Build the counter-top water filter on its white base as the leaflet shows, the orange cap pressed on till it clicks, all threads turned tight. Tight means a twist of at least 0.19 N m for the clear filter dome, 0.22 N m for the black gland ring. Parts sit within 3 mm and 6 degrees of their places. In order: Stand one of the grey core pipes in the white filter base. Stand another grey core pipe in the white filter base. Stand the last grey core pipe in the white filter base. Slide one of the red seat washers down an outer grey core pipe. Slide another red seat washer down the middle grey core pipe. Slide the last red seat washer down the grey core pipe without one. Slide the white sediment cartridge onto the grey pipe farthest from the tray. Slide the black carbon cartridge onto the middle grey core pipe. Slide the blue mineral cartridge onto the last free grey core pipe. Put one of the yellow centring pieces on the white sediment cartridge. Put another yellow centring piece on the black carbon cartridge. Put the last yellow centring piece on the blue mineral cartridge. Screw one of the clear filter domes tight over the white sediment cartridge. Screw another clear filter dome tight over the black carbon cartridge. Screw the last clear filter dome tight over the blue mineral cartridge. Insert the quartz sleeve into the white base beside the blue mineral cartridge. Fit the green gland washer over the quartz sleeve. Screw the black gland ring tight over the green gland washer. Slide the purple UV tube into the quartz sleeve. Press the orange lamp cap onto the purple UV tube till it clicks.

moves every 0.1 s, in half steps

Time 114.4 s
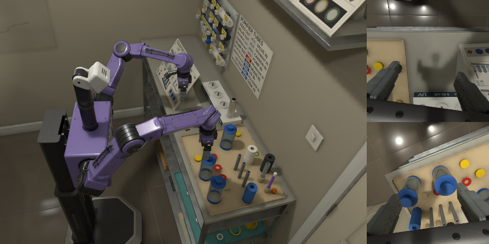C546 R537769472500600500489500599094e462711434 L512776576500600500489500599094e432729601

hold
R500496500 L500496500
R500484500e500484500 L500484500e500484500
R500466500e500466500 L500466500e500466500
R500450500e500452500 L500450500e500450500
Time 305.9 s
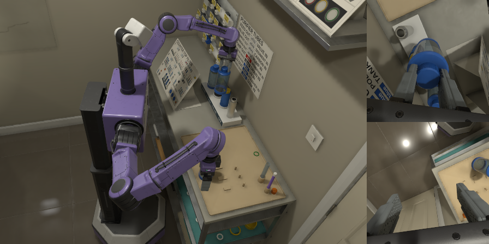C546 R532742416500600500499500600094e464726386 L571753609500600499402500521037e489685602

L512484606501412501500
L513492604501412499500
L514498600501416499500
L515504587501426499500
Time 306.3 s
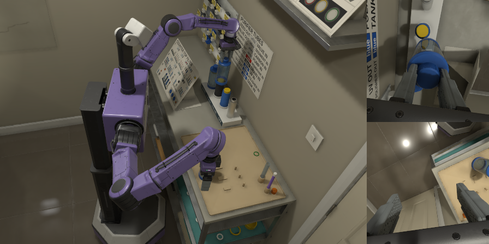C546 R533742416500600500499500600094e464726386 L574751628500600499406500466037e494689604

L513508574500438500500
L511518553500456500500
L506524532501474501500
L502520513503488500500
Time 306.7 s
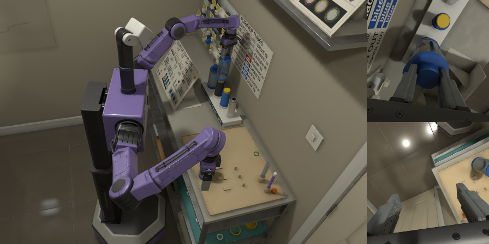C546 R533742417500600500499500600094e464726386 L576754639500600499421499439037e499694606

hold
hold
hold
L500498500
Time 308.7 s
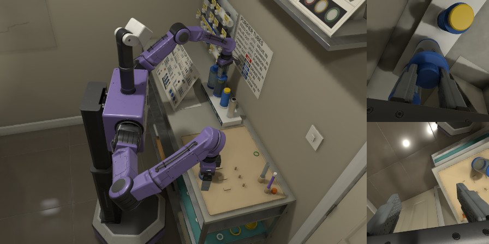C546 R533742416500600500499500600094e464726386 L576788640500600500422500437037e505702608

L499506499
L499506499
L500504500
L500502500
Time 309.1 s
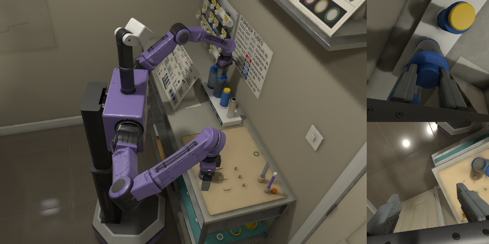C546 R533742416500600500499500600094e464726386 L576789640500600500422500437037e505702608

L500500500
hold
hold
L500500500499530499500
L500500500499564499500
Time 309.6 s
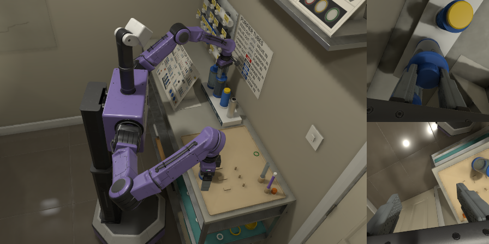C546 R533742416500600500499500600094e464726386 L576789640500600500416500445037e505702608

L500500500500602500500
L500500500500624500500
L500500500499636501500e481514545
L500500500499640501500
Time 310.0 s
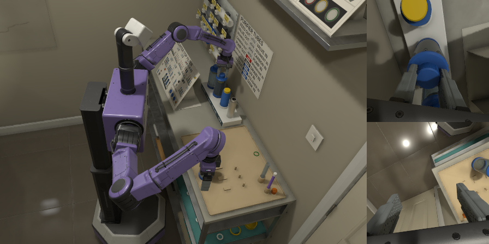C546 R532742416500600500499500600094e464726386 L576789640500600501402500520037e502703614

L500500500497640500500
L500500500499640501500
L500500500499640501500
L500500500499640501500e483526539
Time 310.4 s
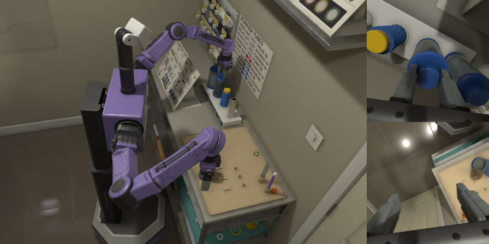C546 R532742416500600500499500600094e464726386 L576789640500600500453500589037e499706621

L500500500499640501500
L500500500500638500500
L500500500500638500500
L500500500500640500500e487530532
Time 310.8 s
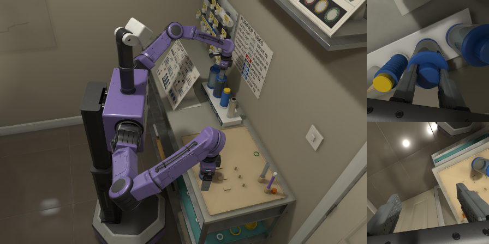C546 R532742416500600500499500600094e464726386 L576789640500600501528499596037e496711628

L500500500500640500500
L500500500500640500500
L500500500500640500500
L500500500500640500500
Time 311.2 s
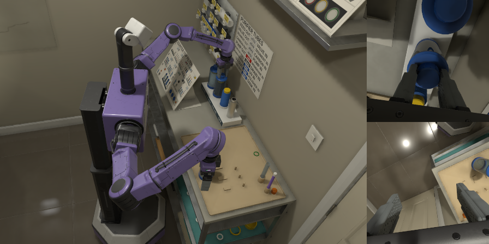C546 R532742416500600500499500600094e464726386 L576790640500600501596500528037e494716632

L500500500499640501500e492532520
L500500500499640501500
L500500500499640501500
L500500500500640500500
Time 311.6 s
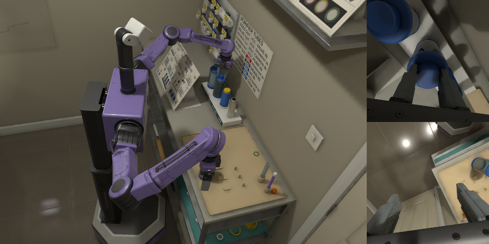C546 R532742416500600500499500600094e464726386 L576790640500600501588500453037e493721636

L500500500500640500500
L500500500500640500500
L500500500500640500500e499526510
L500500500500636500500
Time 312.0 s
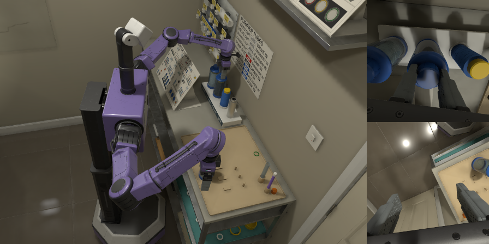C546 R532742416500600500499500600094e464726386 L576790640501600500508500400037e492725638

L500500500500622500500
L501500499500600500500e500520506
L500500500500562500500
hold
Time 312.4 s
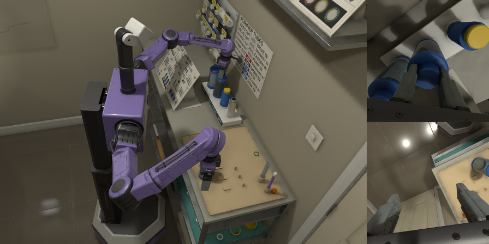C546 R532742416500600500499500600094e464726386 L576790640500600499454500411037e492729639

hold
hold
L500500500500470500513
L500498500500436500500
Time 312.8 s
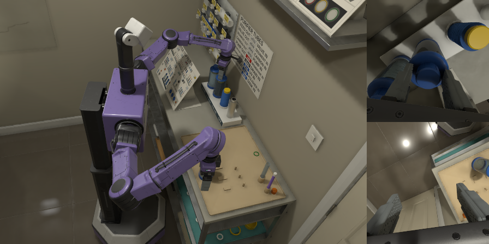C546 R532742416500600500499500600094e464726386 L576790640500600500462500408050e492729639

L500498500500398500500
L500500500500378500500e501488496
L500500500500366500500
L500500500500362500500
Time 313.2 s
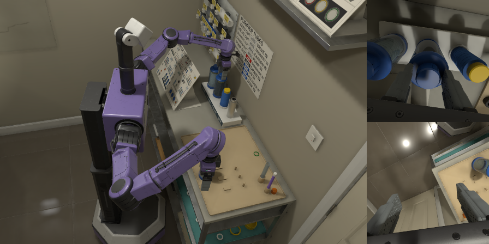C546 R532742416500600500499500600094e464726386 L576790640501600500536500407050e492726638

L500498500500362500500
L500500500500362500500e505482491
L500500500500362500500
L500500500500360500500
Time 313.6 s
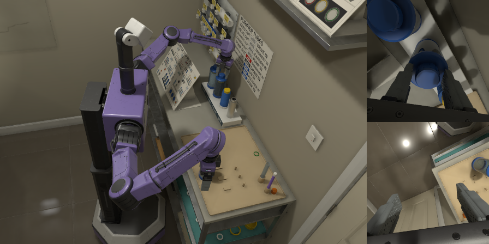C546 R532742416500600500499500600094e464726386 L576790640501600500591500458050e492723637

L500498500500362500500
L500498500500362500500e505478486
L499498499500362500500
L499500499499362501500
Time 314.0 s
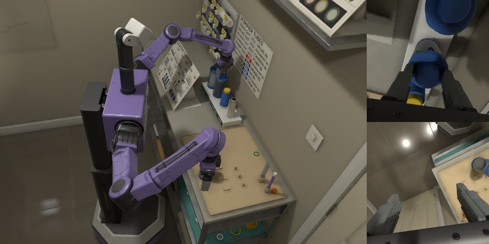C546 R532742416500600500499500600094e464726386 L576790640500600501585499553050e493718634

L499500501499362501500
L500500500500362500500e509474478
L500500500500362500500
L499500499500362500500
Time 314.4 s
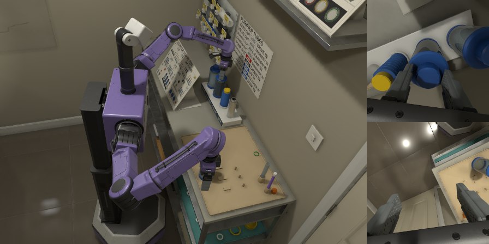C546 R533742416500600500499500600094e464726386 L576790640500600500514500599050e495713630

L499498501500362500500
L500498500500362500500e512476473
L500498500500362500500
L500500500500362500500
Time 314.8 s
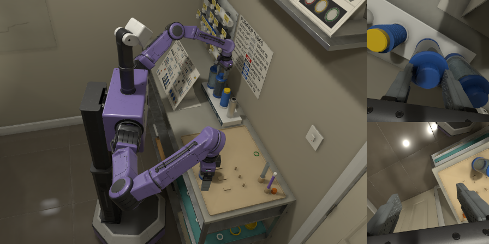C546 R532742416500600500499500600094e464726386 L576790640500600500433500574050e498708624

L500500500500362500500
L500500500500362500500e514482467
L500500500500362500500
L500500500500362500500
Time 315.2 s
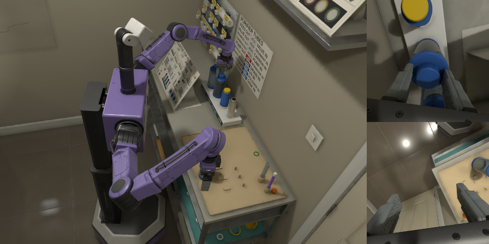C546 R532742416500600500499500600094e464726386 L576790640500600500400500496050e501705618

L500500500500362500500
L500500500500364500500
L500500500500380500500e513492468
L500500500500402500500
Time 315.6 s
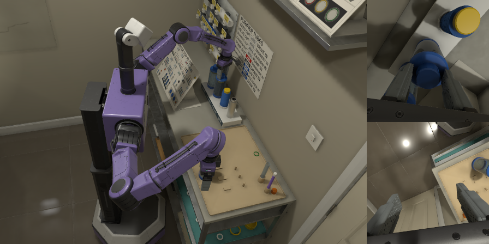C546 R533742416500600500499500600094e464726386 L576790640500600499434500424050e504703610

L499500501500440500500
L499500501500478500460
L500500500500524500460
L500500500500562500460
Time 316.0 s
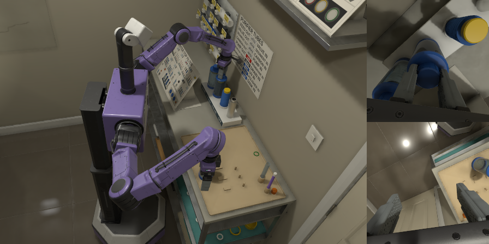C546 R532742416500600500499500600094e464726386 L576790640500600499441499419037e505702609

L500500500500598500490
L500500500500622500490
L500500500500634500490e479512543
L500500500499638499500
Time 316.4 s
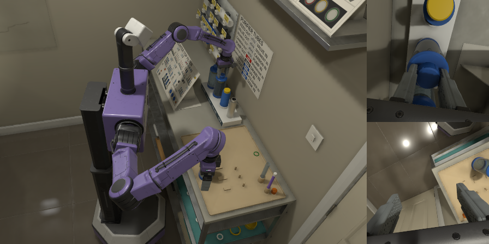C546 R533742416500600500499500600094e464726386 L576790640499600500402499482037e502704614

L500500500499636499500
L500500500497636500500
L499500499497636500500
L499500499497638500500e483524539
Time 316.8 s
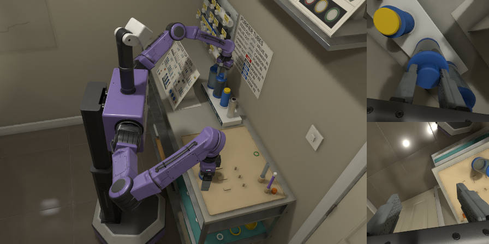C546 R533742416500600500499500600094e464726386 L576790640500600500422499563037e499707621

L499500499500638500500
L499500499500636500500
L499500499499636501500e486530533
L500500500499636501500
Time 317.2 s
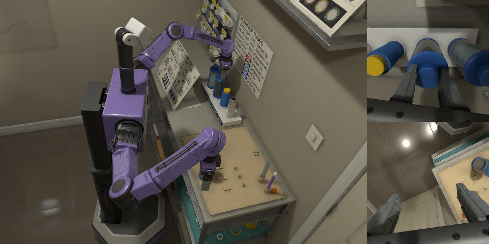C546 R533742416500600500499500600094e464726386 L576790640500600501498499600037e496711627

L500500500499636501500
L500500500500636500500
L500498500500638500500
L500498500500638500500e490530523
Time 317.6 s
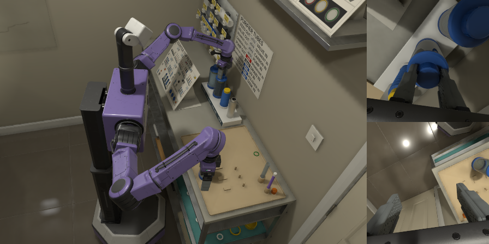C546 R533742416500600500499500600094e464726386 L576790640500600501567499574037e494716632

L499498501500638500500
L499498501500636500500
L500498500500636500500
L500498500500636500500
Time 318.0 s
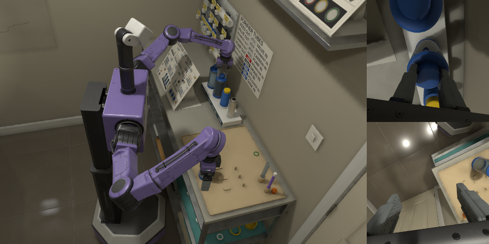C546 R533742416500600500499500600094e464726386 L576790640501600501599500486037e493721636

L500498500500636500500e496526513
L500498500500638500500
L500498500500638500500
L500498500500636500500
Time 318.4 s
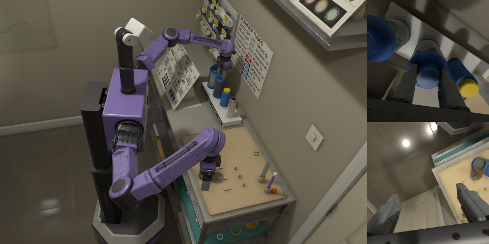C546 R533742416500600500499500600094e464726386 L576790640501600500553500415037e492725638

L500498500500636500500
L500498500500634500500
L500498500500620500500e500520506
L500498500500598500500
